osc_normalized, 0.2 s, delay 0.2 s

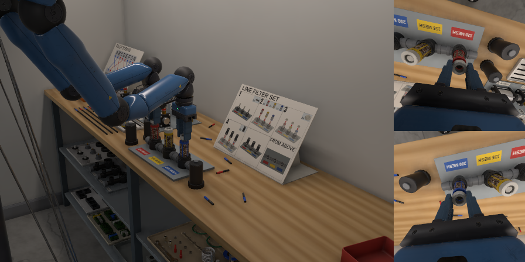R 579 -105 143, 0 1 -100, 0 100 1, 33. L 579 116 143, 0 0 -100, 0 100 0, 33. Base. Camera -235 -1323 711, 55 76 -35, 81 -58 0

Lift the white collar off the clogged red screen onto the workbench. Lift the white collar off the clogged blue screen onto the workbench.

[-0.125, -0.059, -0.011, 0.000, 0.000, 0.000, 0.51, -0.129, 0.063, -0.013, 0.000, 0.000, 0.000, 0.50, 0.000, 0.000, 0.000]
